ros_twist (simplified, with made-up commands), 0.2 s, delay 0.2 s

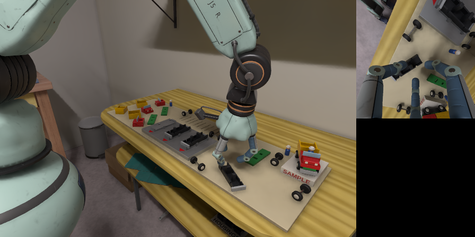R 400 -247 67, 11 19 -97, 99 0 12, 44, tips 0 -30 146, 26 15 147, -25 14 146. Base. Camera -1 -508 384, 59 69 -41, 75 -66 -2

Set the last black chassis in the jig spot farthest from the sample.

twist: {linear: {x: 0.000, y: 0.005, z: -0.084}, angular: {x: 0.00, y: 0.00, z: 0.00}}
gripper: {position: 0.044}
thumb: {thumb_x: 0.000, thumb_y: 0.000, thumb_z: 0.000}
index: {index_x: 0.000, index_y: 0.000, index_z: 0.000}
middle: {middle_x: 0.000, middle_y: 0.000, middle_z: 0.000}
cmd_vel: {linear: {x: 0.000, y: 0.000}, angular: {z: 0.00}}
